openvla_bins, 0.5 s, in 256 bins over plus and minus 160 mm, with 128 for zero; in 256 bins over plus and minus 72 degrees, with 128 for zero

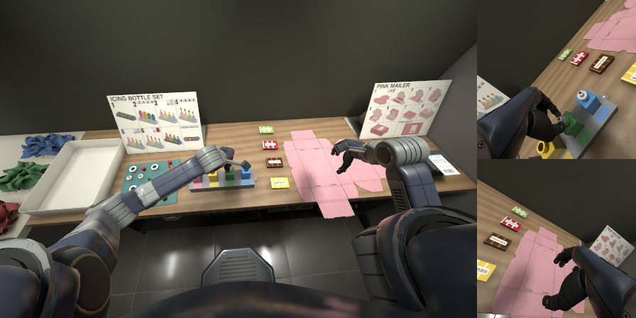R 372 10 596, 0 57 82, 18 -81 56, 68, tips 15 5 125, 24 88 125, 6 89 125, -10 41 66, -21 39 60. L -41 33 687, 0 58 82, -23 80 -56, 3, tips 16 -33 124, 16 -58 126, 7 -45 62, -10 -43 56, -22 -41 51. Base. Camera 710, 0 -57 -82

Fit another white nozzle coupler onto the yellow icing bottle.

128 128 128 128 128 128 180 128 128 128 128 128 128 128 128 128 128 128 128 128 128 128 108 120 118 128 128 128 41 128 134 128 127 120 128 128 129 133 128 130 133 127 128 130 128 128 128
